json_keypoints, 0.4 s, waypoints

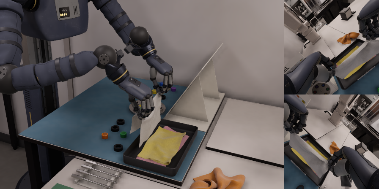R 591 -151 179, 0 7 -100, 92 40 2, 0, tips 15 42 123, 21 56 125, 4 56 124, -12 51 121, -27 54 109. L 551 32 181, 2 -3 -100, -100 -6 -2, 0, tips 15 -42 122, 21 -55 125, 4 -53 124, -12 -50 122, -28 -53 109. Base. Camera 1119 -927 670, -51 75 -41, 82 57 2
{"right": {"points": [591.2, -158.6, 298.4, 581.7, -154.6, 178.4, 600.1, -146.6, 178.9], "thumb": [15.2, 42.3, 122.7], "index": [20.7, 56.3, 125.0], "middle": [3.9, 55.5, 124.1], "ring": [-12.3, 51.3, 121.2], "little": [-27.3, 53.7, 109.4]}, "left": {"points": [549.1, 35.9, 300.9, 541.4, 31.2, 180.8, 561.4, 32.5, 181.2], "thumb": [15.2, -42.4, 122.4], "index": [21.2, -55.4, 124.7], "middle": [3.8, -53.4, 123.8], "ring": [-12.4, -50.5, 121.6], "little": [-28.0, -52.8, 109.1]}, "base": [0.0, 0.0, 0.000]}

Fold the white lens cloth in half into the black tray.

{"right": {"points": [590.2, -160.1, 289.8, 579.6, -155.9, 169.9, 597.9, -147.8, 170.2], "thumb": [16.3, 47.8, 120.5], "index": [20.3, 50.5, 122.9], "middle": [3.9, 54.9, 124.4], "ring": [-12.4, 51.2, 121.2], "little": [-27.4, 53.7, 109.4]}, "left": {"points": [546.8, 34.6, 293.5, 539.2, 30.0, 173.5, 559.2, 31.2, 173.8], "thumb": [16.5, -47.9, 120.5], "index": [20.7, -50.5, 122.8], "middle": [3.9, -52.8, 123.5], "ring": [-12.5, -50.4, 121.7]}}
